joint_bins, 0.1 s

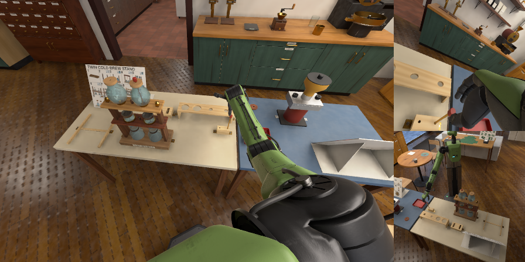R joints 31 29 69 -74 44, 597 -472 192, 0 0 -100, 59 -80 0, 32, tips 15 23 125, 23 70 125, 6 70 125, -10 41 66. Torso joints 785. Base. Head -25 52. Camera 118 -33 803, 56 -26 -79, -42 -91 0

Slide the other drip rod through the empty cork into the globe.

128 128 128 128 128 85 128 128 128 128 128 128 128 128 128 128 128 128 128 128 128 128 128 128
